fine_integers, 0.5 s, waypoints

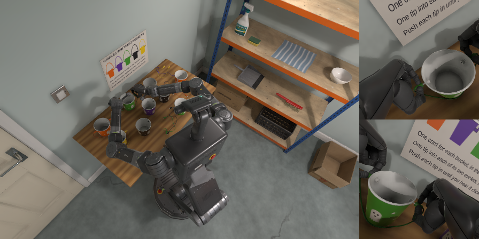R 680 4 874, 32 26 -91, 89 24 38, 0, tips 18 36 107, 19 54 108, 7 45 63, -10 42 56, -22 42 51. L 654 143 871, 3 -22 -97, -99 -11 -1, 0, tips 18 -35 106, 19 -54 108, 7 -45 62, -10 -43 56, -22 -42 51. Base. Camera -264 384 2143, 38 -36 -85, -60 -80 7
68012,414,87402,17709,23946,6236,0,1815,3574,10669,1876,5421,10796,670,4482,6286,-1008,4250,5621,-2193,4163,5078,65389,14307,87134,22231,-19931,2639,0,1777,-3541,10633,1885,-5356,10796,674,-4487,6249,-1040,-4268,5565,-2177,-4171,5098,0,0,0

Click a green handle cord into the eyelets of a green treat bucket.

68016,404,87407,17710,23947,6235,0,1825,4928,9914,2276,3826,9545,668,4490,6353,-1032,4195,5662,-2136,4168,5092,65381,13881,87145,22227,-19933,2632,0,1780,-4795,10088,2282,-3759,9408,671,-4490,6245,-1063,-4295,5517,-2100,-4079,5169,-15,6,0
